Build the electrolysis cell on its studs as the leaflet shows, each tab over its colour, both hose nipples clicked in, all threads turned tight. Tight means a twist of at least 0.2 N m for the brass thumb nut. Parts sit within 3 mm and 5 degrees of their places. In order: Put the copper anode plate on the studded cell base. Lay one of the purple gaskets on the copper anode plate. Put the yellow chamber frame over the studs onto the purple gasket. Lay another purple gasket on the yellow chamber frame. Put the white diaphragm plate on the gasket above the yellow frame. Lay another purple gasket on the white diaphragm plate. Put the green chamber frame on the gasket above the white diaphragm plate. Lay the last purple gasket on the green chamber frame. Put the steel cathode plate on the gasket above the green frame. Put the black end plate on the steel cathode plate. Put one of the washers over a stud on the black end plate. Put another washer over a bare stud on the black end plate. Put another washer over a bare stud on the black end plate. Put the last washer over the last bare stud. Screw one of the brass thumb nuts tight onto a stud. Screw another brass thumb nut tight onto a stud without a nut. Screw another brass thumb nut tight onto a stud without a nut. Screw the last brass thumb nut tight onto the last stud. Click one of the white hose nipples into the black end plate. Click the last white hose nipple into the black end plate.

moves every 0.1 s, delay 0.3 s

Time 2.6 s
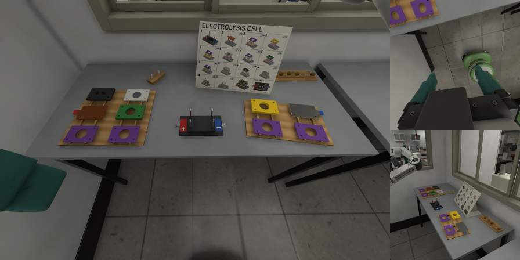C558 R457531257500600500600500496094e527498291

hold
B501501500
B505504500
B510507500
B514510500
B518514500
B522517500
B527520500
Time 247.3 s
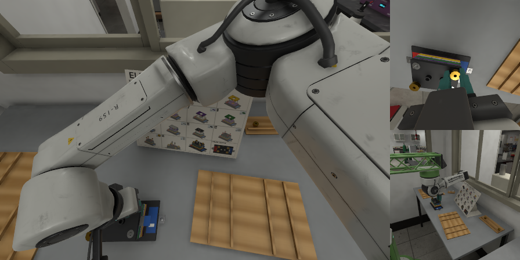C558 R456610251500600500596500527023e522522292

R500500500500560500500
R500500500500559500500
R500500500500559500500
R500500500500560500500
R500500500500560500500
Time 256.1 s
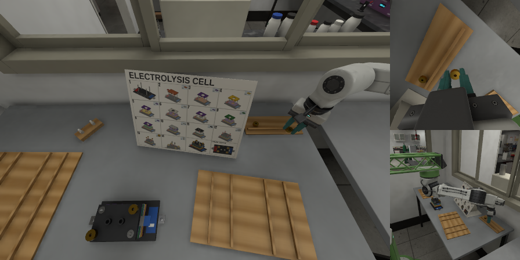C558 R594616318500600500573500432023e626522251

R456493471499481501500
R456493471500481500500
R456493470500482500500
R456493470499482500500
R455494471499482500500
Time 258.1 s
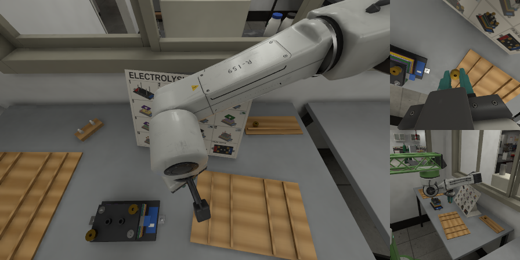C558 R491603269500600500580500560023e564515293

R449499485500482501500
R449499485500482500500
R449500484500482500500
R450500484500482501500
R451500485501483501500
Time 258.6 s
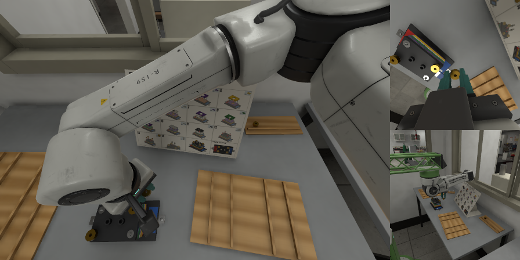C558 R463601261500600500555500583023e535519294

R458500487501487501500
R469500490500493501500
R482499494
R492499498
hold
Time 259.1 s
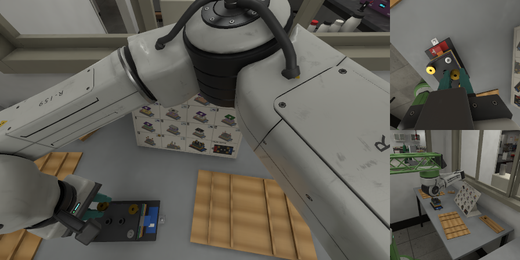C558 R437602253500600500527500596023e509523287

hold
hold
R501505499
R501510499
R500512500500500499500
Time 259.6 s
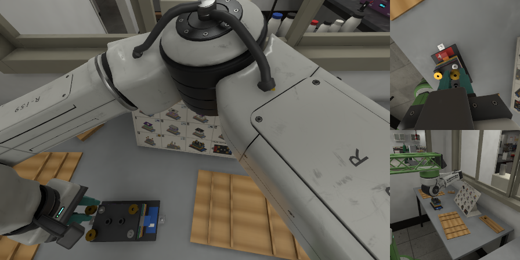C558 R432602251499600500525500597023e505523285

R500511500
R500509500
R500506500
R500504500
R500503500
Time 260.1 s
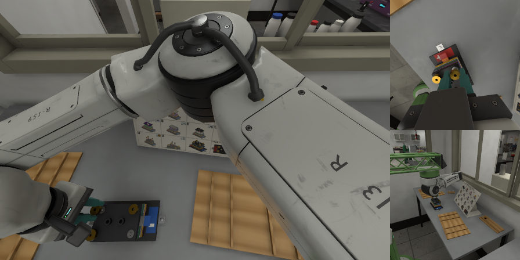C558 R432607251500600500525500597023e504526285

R500503500
hold
R500500500
R500500500
hold
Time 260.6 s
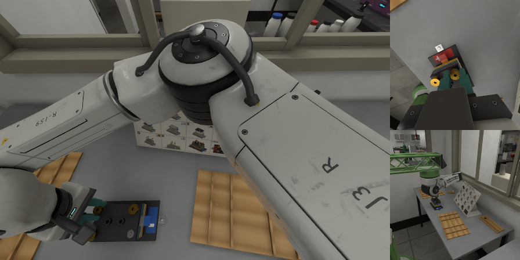C558 R432609251500600500525500597023e504528285

hold
R500500500500523500500
R500500500500546500500
R500500500501555500500
R500500500501555500500
R500500500500555500500
R500500500500555500500
R500500500500555500500
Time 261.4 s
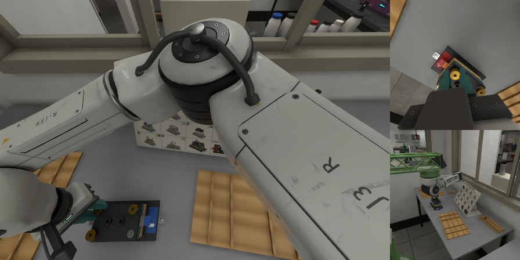C558 R432609251500600500571500570023e504527285

R500500500500555500500
R500500500500556500500
R500500500500556500500
R500500500500555500500
R500500500500555500500
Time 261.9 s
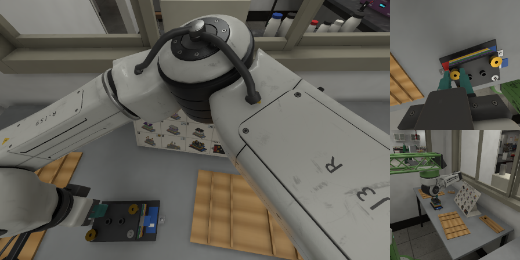C558 R432609251500600500597500475023e504527285

R500500500500555500500
R500500500500555500500e497494498
R500500500500556500500
R500500500500556500500
R500500500500555500500
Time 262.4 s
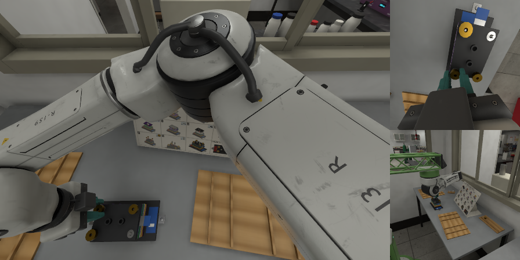C558 R432609251500600500528500404023e504526285

R500500500500555500500
R500500500500555500500
R500500500500555500500
R500500500500555500500
R500500500500556500500
